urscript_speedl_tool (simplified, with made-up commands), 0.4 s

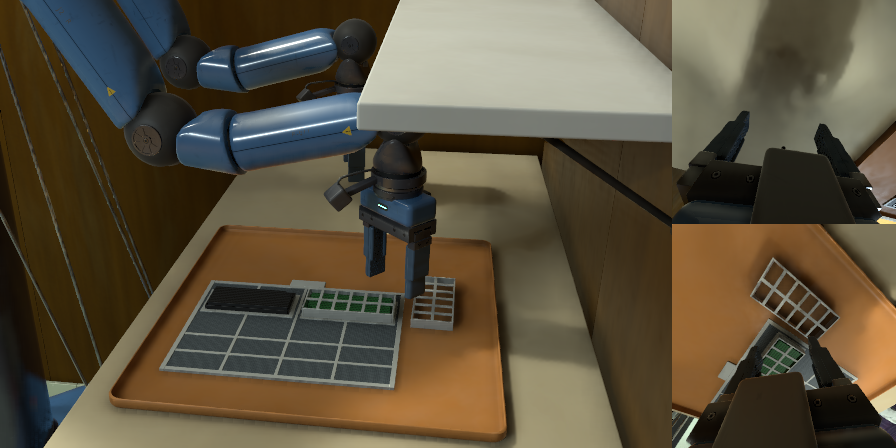R 77 491 908, 0 100 0, 62 0 -78, 67. L 32 488 1329, 0 100 0, 7 0 -100, 94. Base. Camera 546, 0 42 91, 100 0 0

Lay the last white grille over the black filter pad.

right: speedl(in_tool([0.082, 0.048, 0.004, 0.00, 0.01, -1.29]), a=5)
right: rq_move(74)
left: speedl(in_tool([0.000, 0.000, 0.000, 0.00, 0.00, 0.00]), a=5)
left: rq_move(0)
set_base([0.000, 0.000, 0.000])
